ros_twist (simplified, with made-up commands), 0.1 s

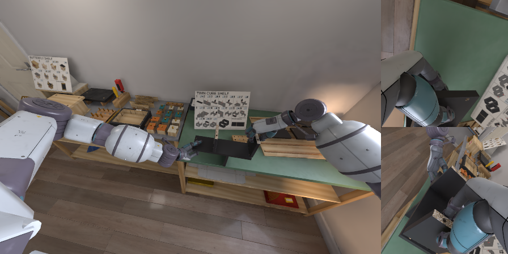R 599 -245 247, 18 0 -98, 5 100 0, 9, tips 21 42 152, 29 70 154, 6 72 154. L 614 43 117, 74 -68 0, 0 0 100, 9, tips 22 -37 154, 30 -66 153, 6 -67 153. Base. Camera 128 14 756, 70 12 -71, 17 -99 0

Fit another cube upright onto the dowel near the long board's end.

right_twist: {linear: {x: 0.000, y: -0.006, z: -0.020}, angular: {x: 0.00, y: 0.00, z: 0.00}}
right_gripper: {position: 0.000}
right_thumb: {thumb_x: 0.000, thumb_y: 0.000, thumb_z: 0.000}
right_index: {index_x: 0.000, index_y: 0.000, index_z: 0.000}
right_middle: {middle_x: 0.000, middle_y: 0.000, middle_z: 0.000}
left_twist: {linear: {x: 0.000, y: 0.000, z: 0.000}, angular: {x: 0.00, y: 0.00, z: 0.00}}
left_gripper: {position: 0.000}
left_thumb: {thumb_x: 0.000, thumb_y: 0.000, thumb_z: 0.000}
left_index: {index_x: -0.005, index_y: 0.017, index_z: -0.012}
left_middle: {middle_x: 0.004, middle_y: 0.017, middle_z: -0.003}
cmd_vel: {linear: {x: 0.000, y: 0.000}, angular: {z: 0.00}}
